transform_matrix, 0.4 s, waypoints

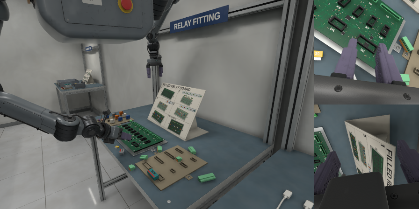R 433 -508 312, 0 0 -100, 0 -100 0, 94. L 106 -97 75, 22 -80 -56, -90 -39 19, 31. Base. Camera -585 189 443, 79 -55 -28, -58 -82 -4
right matrix: 1.000 0.000 0.000 0.433 0.000 -1.000 0.001 -0.508 0.000 -0.001 -1.000 0.312; gripper: 0.094
left matrix: 0.371 -0.902 0.222 0.106 -0.467 -0.387 -0.795 -0.097 0.803 0.191 -0.564 0.075; gripper: 0.031
base: 0.000 0.000 0.000

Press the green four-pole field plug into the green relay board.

right matrix: 1.000 0.000 0.000 0.433 0.000 -1.000 0.000 -0.508 0.000 0.000 -1.000 0.312
left matrix: -0.030 -0.998 -0.060 -0.027 -0.500 0.066 -0.863 -0.029 0.865 0.004 -0.501 0.078
